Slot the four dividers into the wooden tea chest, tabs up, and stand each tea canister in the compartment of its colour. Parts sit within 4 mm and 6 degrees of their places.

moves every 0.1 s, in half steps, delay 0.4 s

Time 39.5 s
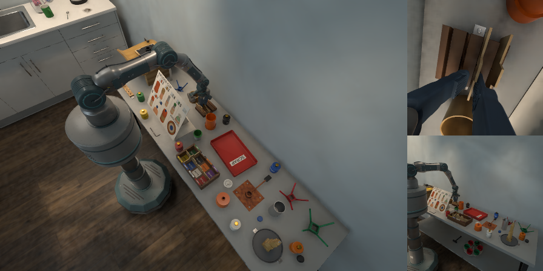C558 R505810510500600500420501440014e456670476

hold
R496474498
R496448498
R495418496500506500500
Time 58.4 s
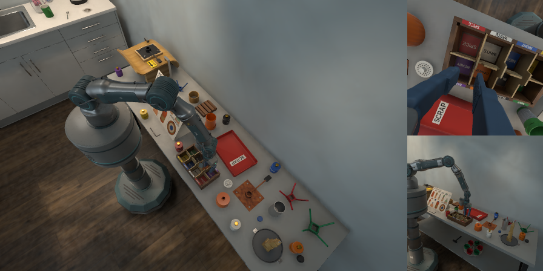C558 R514794380498600499433499575033e465651393

R513480543491464505500
R513482548491462505500
R513484548489462504500
R514484551489462504500
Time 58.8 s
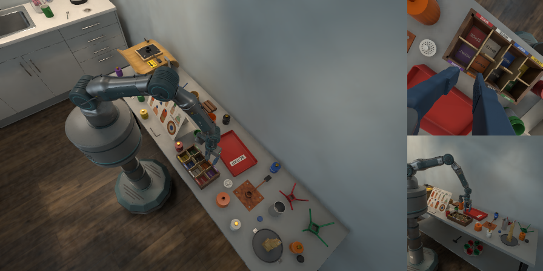C558 R516789388494599491416500554033e466646402

R514486551489464504500
R516486551488464501500
R518488552489462499500
R519486555489462499500
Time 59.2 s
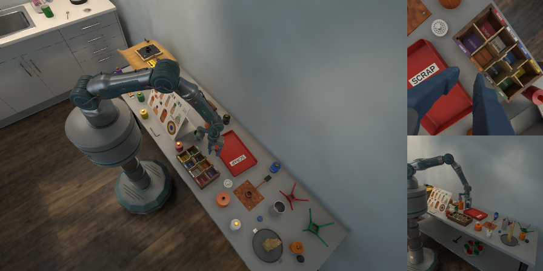C558 R520786398494598482404500529033e467645412

R516488556487464499500
R518488557487464499500
R518488557487464499500
R519488555488462497500
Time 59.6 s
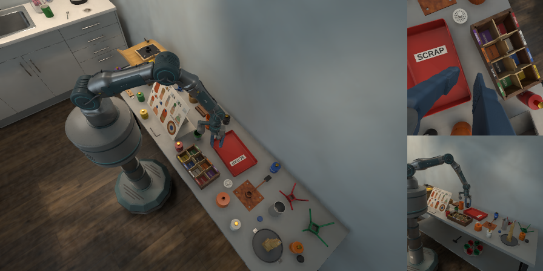C558 R524783409499596474400500502033e467645422

R516490556489462495500
R517490559489464495500
R517490559489464495500
R517490559490462493500
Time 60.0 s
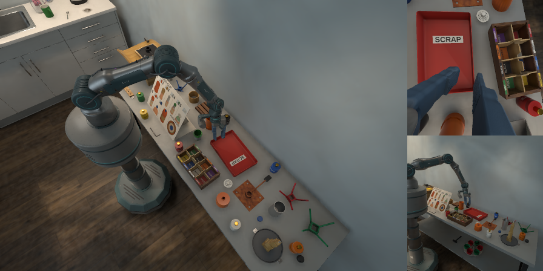C558 R529781420508594466403499476033e466645433

R515492558491462491500
R515492558491464491500
R514492560489464490500
R514494560489464490500
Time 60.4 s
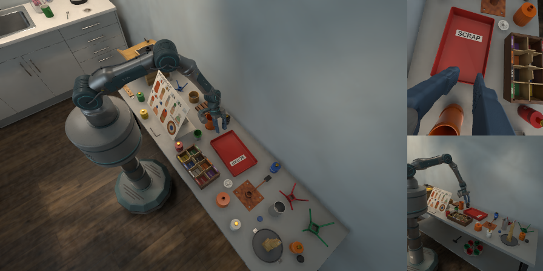C558 R533780433521590462413499451033e464645442

R512496559492464490500
R513496557494462489500
R512496556494462489500
R510498555492464488500
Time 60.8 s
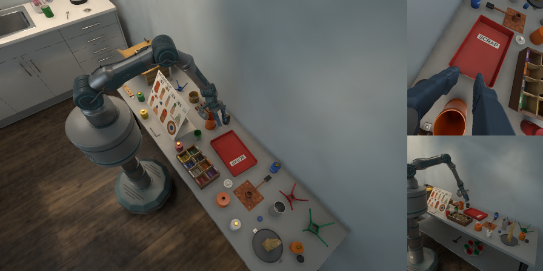C558 R537779445536586463429500429033e462645450

R510500555493464486500
R511502553495462487500
R510506549495462487500
R514512546498464486500
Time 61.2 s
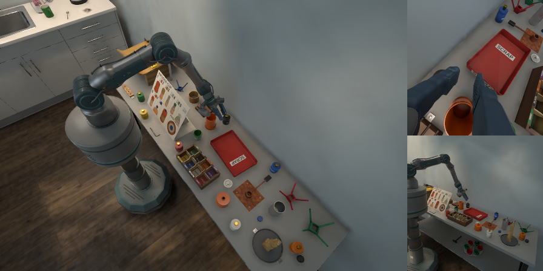C558 R540779457551581471451500413033e460645456

R515518544498466486500
R516520532499472488500
R516520518499480493500
R510512507500488496500
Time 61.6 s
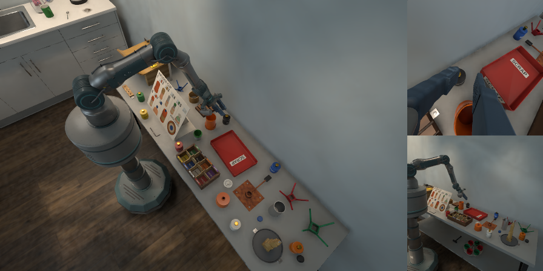C558 R543780468565574483475499403033e459648460

hold
hold
hold
hold
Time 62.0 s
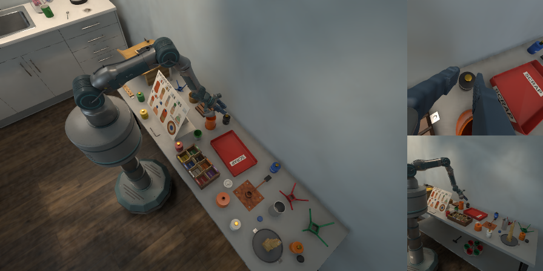C558 R547785474571570494493499400033e461654460

R511512496
R522526495
R529540494
R531540495
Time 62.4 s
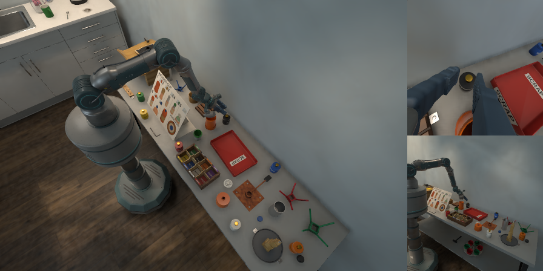C558 R547786474572569495494500400033e462655460

R523534498
R513522500
R504510502
hold
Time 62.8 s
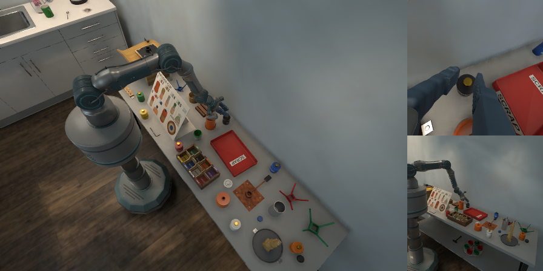C558 R552792474572570495494499400033e464661459

hold
R498496499500500500467
hold
hold
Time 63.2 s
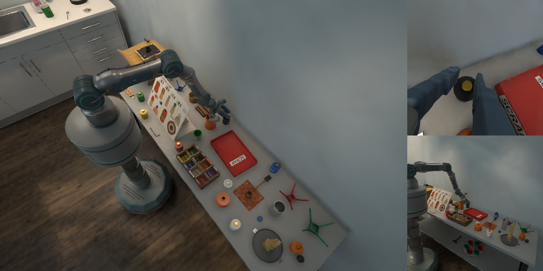C558 R555797474572569495494500400033e465669458

hold
hold
hold
R495476497
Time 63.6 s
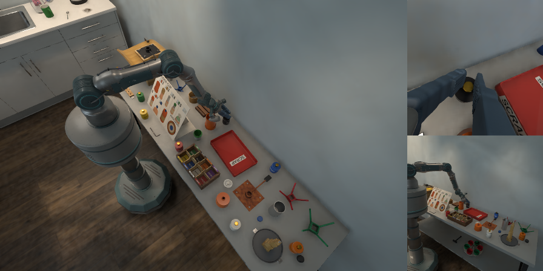C558 R555797474572570495494499400019e465669459

R495452491502504501500
R493430468502510501500
R483426441500518500500
R474434418500522500500
R467446405499524502500
R459458399499524502500
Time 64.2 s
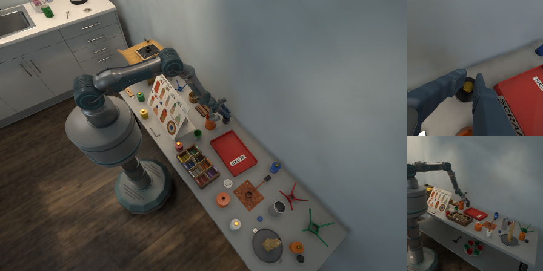C558 R555793473572570495493500400019e465665458

R453462401499524502500
R446468402500522500500
R441470404500522500500
R435474406498520499500
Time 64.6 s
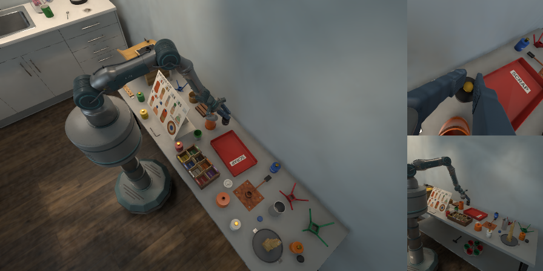C558 R551780458570570486479500402019e463650452

R432476409497520501500
R429478410499520502500
R428478412500520500500
R427482411498520499500
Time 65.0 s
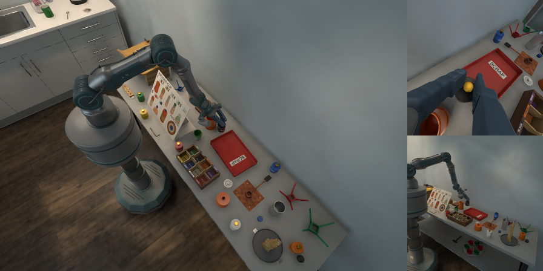C558 R540773438566571475465500406019e462640444

R424484412498522499500
R423488414498522499500
R422492416498522499500
R430502423498522499500
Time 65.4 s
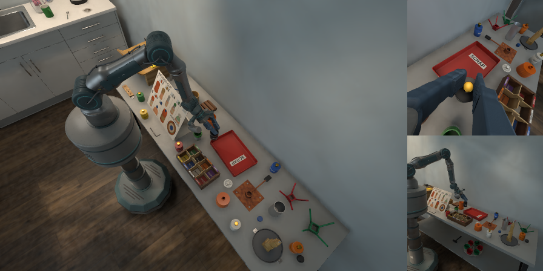C558 R526769420562571466452500412019e460632436

R438514434498520499500
R457526454498514499500
R477530474498508499500
R489520490
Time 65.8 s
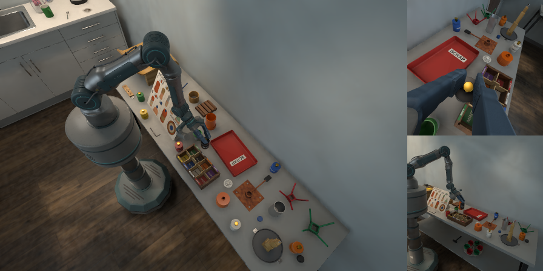C558 R511767402557570457440500420019e458628428

R494506499500502500500
R496496500
hold
hold
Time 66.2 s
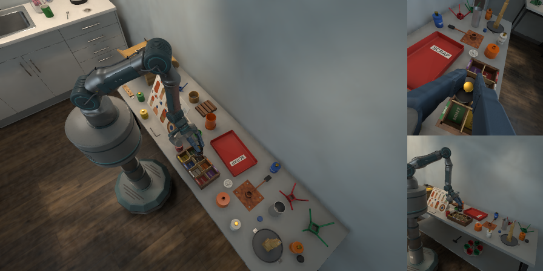C558 R502771392553569451432500427019e461632424

hold
R499518497
R498540495
R498558495
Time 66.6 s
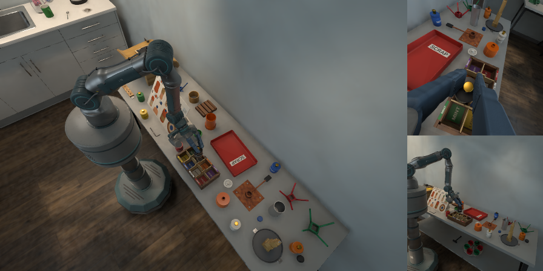C558 R501772392552569450431499428019e462633424

R497564497
R496566498
R496558500
R496544500
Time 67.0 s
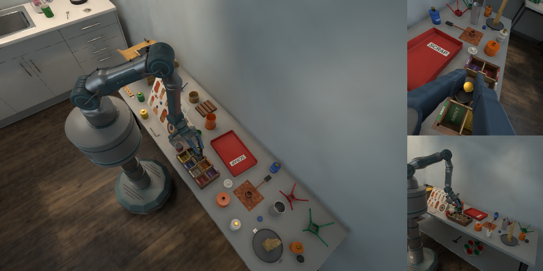C558 R502777391552569450431499427019e464637423

R497528501
hold
R496502500
hold
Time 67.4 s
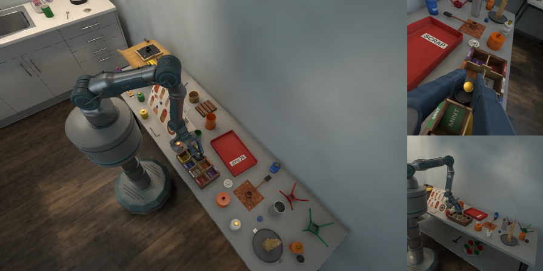C558 R502790391552569450431499428019e469651423

hold
R495502497499500502510
hold
hold
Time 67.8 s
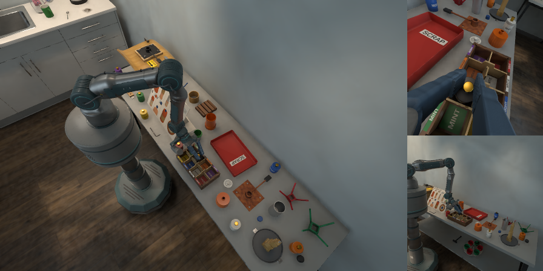C558 R502794391552569450431500427019e470655423

hold
hold
hold
R496472500
R493444501500500500504
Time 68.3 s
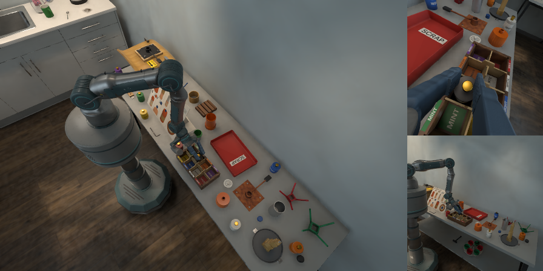C558 R502795391552569450431499427029e470655423

R490414511500498500500
R490400522502494501500
R488394541502494501500
R485398557502494501500
R480408572501492503500
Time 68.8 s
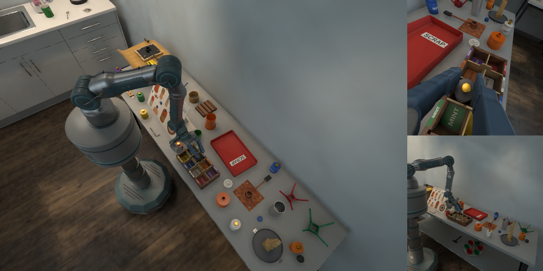C558 R501787391552569450431499427031e469650423

R476416579501492503500
R473424587502492501500
R471430592504492502500
R467438595503492503500
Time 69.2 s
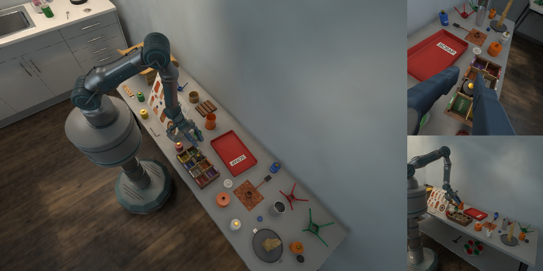C558 R499766401554570454435499424033e459629429

R464442596501492503500
R460448601501490503500
R459452602502488501500
R455460602502486501500
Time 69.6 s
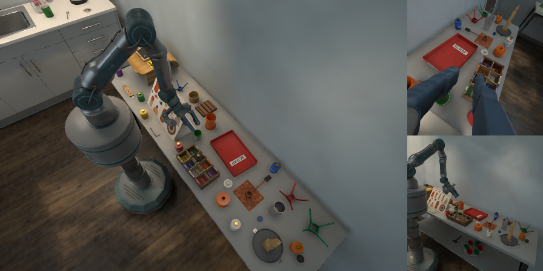C558 R493751419555572458440500420033e445613440

R450464603501486503500
R446470603501484503500
R443474604502484501500
R438480601502482501500
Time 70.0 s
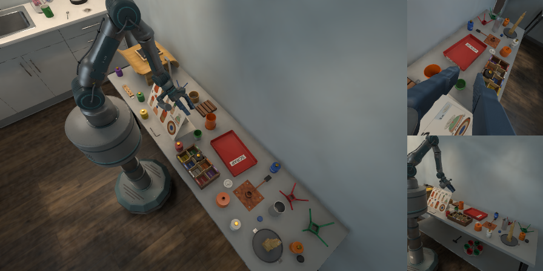C558 R486741440557573462446499416033e430603451

R434484600502482501500
R429492595501480503500
R426498593502478501500
R422504592502478501500
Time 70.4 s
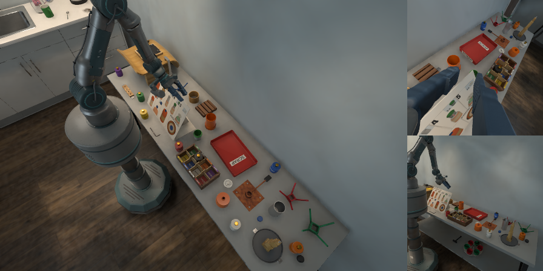C558 R475735461560574469455499411033e416598460

R418510587502476501500
R416516582502474501500
R413522579500474500500
R411528573500472500500
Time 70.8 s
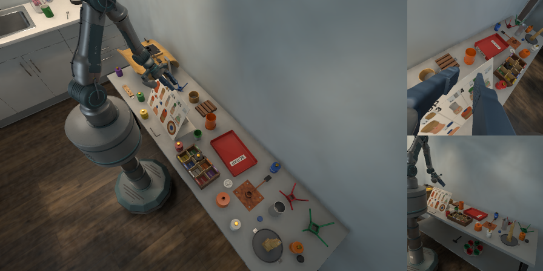C558 R460734481564574479469499405033e404596468

R410534571502470501500
R409542564501468503500
R409548559500468500500
R409556555500466500500
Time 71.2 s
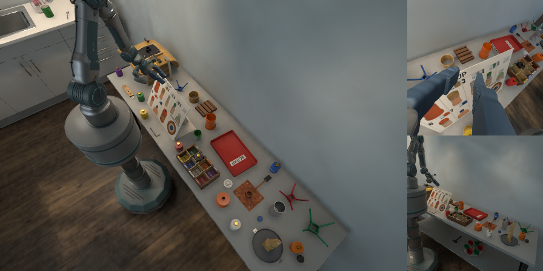C558 R442737498567574490486499401033e392598477

R408562550502462501500
R413562541502460501500
R419562533503460499500
R426562525503460499500
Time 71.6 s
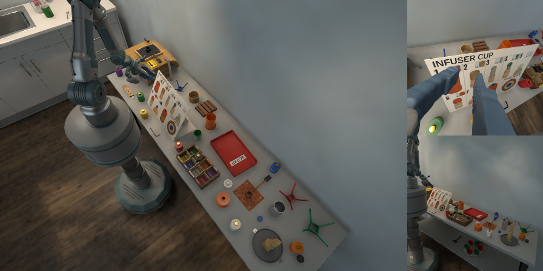C558 R424746512568573505509499400033e380605488

R432560519501460498500
R438556511501460498500
R442554506503460499500
R448552502503460499500
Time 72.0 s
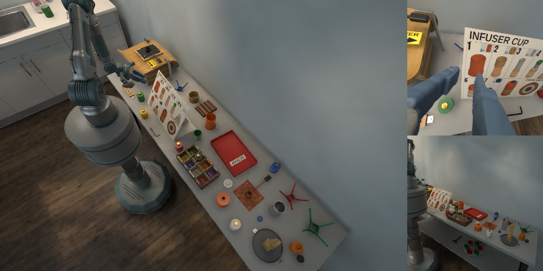C558 R406759521565572524536499407033e366616499

R453550502503462499500
R460550501503462499500
R466550502503462499500
R480544504502470501500
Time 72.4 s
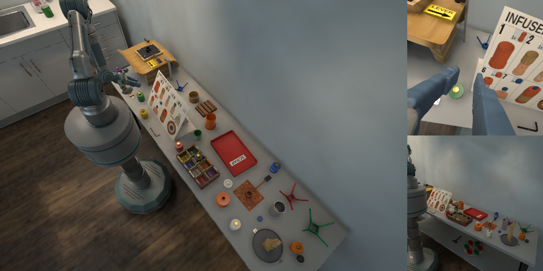C558 R393771523556571542561499420033e355630507

R493536506502480501500
R501520503502490501500
hold
hold
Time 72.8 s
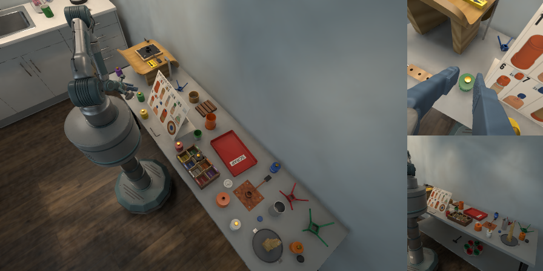C558 R385782524544570557580499439033e350645513

R499496497
hold
hold
R503498497
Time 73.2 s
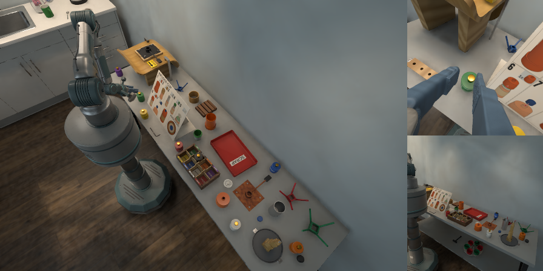C558 R385786525540570560583500445033e353652516

hold
hold
hold
R511510505
R523526513
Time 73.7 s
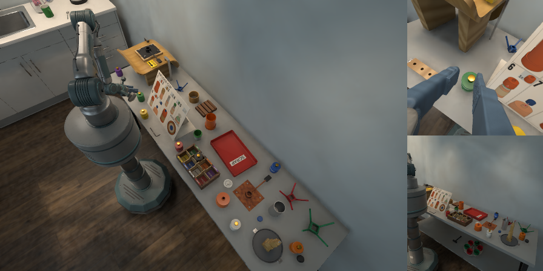C558 R385786525540570560583500445033e353652516

R528538520
R527540522
R518532519
R510522511
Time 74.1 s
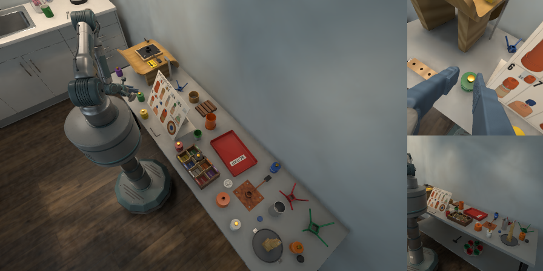C558 R385787526540570560583500445033e354652517

R503510503
R500502500
hold
R499498497500500500467
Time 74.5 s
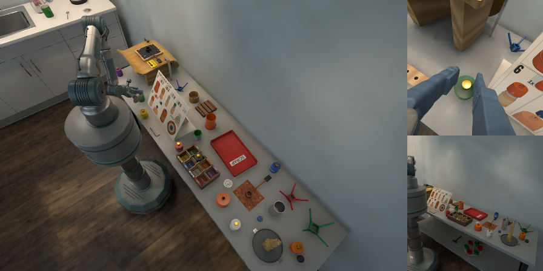C558 R391795531540570560583500444033e362660520

hold
hold
hold
R501496498
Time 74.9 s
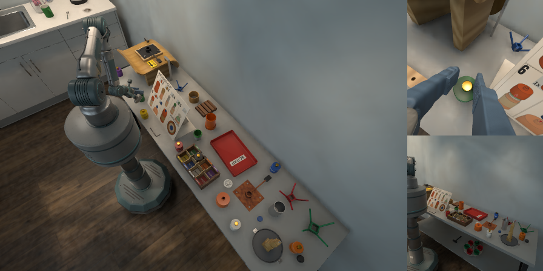C558 R391797532540570560583500444033e363661520

hold
hold
hold
R502472496
R503444495500504500500
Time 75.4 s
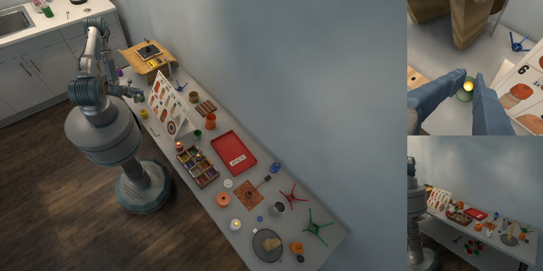C558 R391797532540570560583500444019e362661520

R508414493497514503500
R513398491494524504500
R521396488492530507500
R526406486492534507500
R534418485491538509500
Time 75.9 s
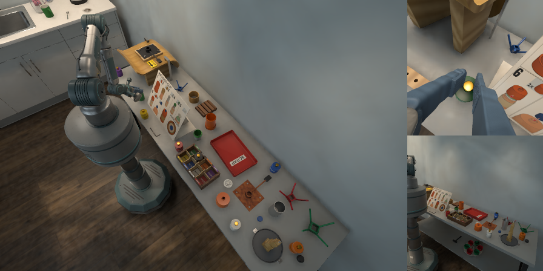C558 R391792531540570559583500444019e362656519

R536424484491538509500
R540428481493538510500
R544428476493538510500
R550428473495538511500
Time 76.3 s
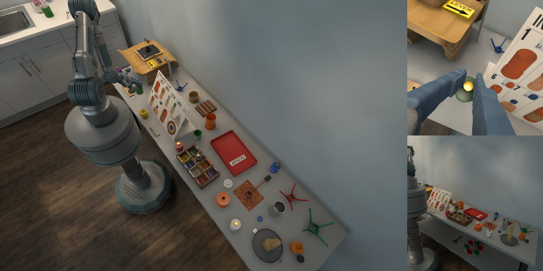C558 R395772529548574547570500429019e363629508

R556426469495538511500
R567426460496538509500
R574426455497538507500
R579428448498536508500
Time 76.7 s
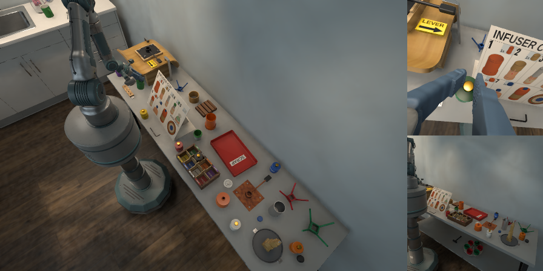C558 R403757526552580529548500413019e369611495

R582432443499536506500
R584436438499532506500
R584442433498530504500
R584448429499528502500
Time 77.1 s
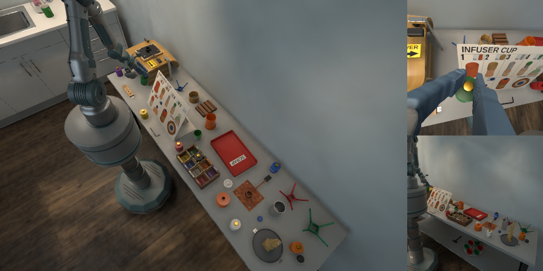C558 R416742518552585512523500403019e379597479

R584452424499528502500
R582458419500526500500
R581462416498524499500
R579470411498522499500
